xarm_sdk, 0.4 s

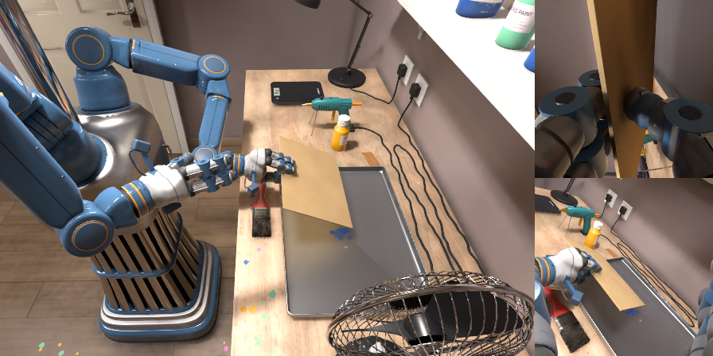R 389 -281 317, 73 68 -7, 65 -64 41, 115, tips 0 -72 116, 15 70 117, -15 70 117. L 565 -100 124, 99 1 -14, -14 0 -99, 0, tips 0 10 114, 15 -9 120, -15 -8 120. Camera 501 -709 726, 1 69 -72, 100 -2 0
right.set_servo_cartesian([389.2, -280.7, 317.3, 99.7, -65.4, 124.3])
right.set_gripper_position(850)
right.move_thumb(0.0, -71.6, 115.8)
right.move_index(15.3, 70.4, 117.4)
right.move_middle(-15.3, 70.4, 117.4)
left.set_servo_cartesian([564.9, -99.5, 123.7, -98.1, -0.2, -89.4])
left.set_gripper_position(0)
left.move_thumb(0.0, 9.9, 114.1)
left.move_index(15.2, -8.5, 119.6)
left.move_middle(-15.2, -8.4, 119.8)

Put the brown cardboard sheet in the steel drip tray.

right.set_servo_cartesian([389.0, -280.8, 317.0, 99.7, -65.4, 124.4])
left.set_servo_cartesian([621.2, -160.4, 114.9, -100.1, -0.1, -90.0])
left.move_thumb(0.0, -7.9, 99.0)
left.move_index(15.1, 10.6, 106.2)
left.move_middle(-15.3, 10.4, 107.9)
